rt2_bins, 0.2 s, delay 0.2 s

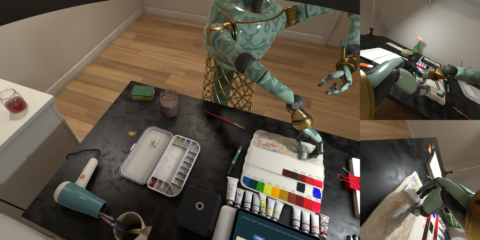R 588 -77 756, 25 -27 -93, 73 68 0, 33, tips 12 17 104, 18 63 105, 4 62 105. L 462 49 917, -11 -92 -36, -99 12 0, 17, tips 13 -18 104, 13 -60 105, 5 -37 62. Camera 816 -648 1475, -59 23 -77, 39 92 -2

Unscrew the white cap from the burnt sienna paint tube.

0 128 128 128 128 128 128 164 128 131 128 128 126 128 128 125 128 128 128 128 128 128 128 199 128 128 128 128 128 128 128 128 128
